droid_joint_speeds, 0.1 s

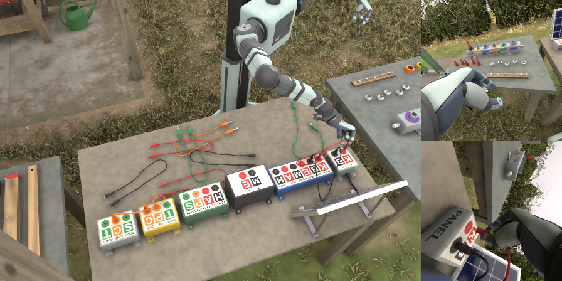R joints 104 40 52 93 17 28 -114, 656 -224 102, 56 -44 -70, 62 78 1, 2, tips 15 29 104, 13 49 105, 6 38 52, -8 36 47. L joints 170 20 -68 127 -56 -24 -23, 346 375 252, 6 -54 -84, -99 -12 0, 14, tips 13 -20 104, 13 -58 105, 6 -37 62, -9 -34 55. Torso joints 713. Base. Camera 761 -1199 1238, -39 43 -81, 74 67 0

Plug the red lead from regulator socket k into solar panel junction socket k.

[0.01, -0.05, -0.02, -0.02, 0.08, 0.01, -0.01, 1.00, 0.000, 0.000, 0.000, 0.000, 0.000, 0.000, 0.000, 0.000, 0.000, 0.000, 0.000, 0.000, 0.00, 0.00, 0.00, 0.00, 0.00, 0.00, 0.00, 0.83, 0.000, 0.000, 0.000, 0.000, 0.000, 0.000, 0.000, 0.000, 0.000, 0.000, 0.000, 0.000, 0.000, 0.000, 0.000, 0.00]
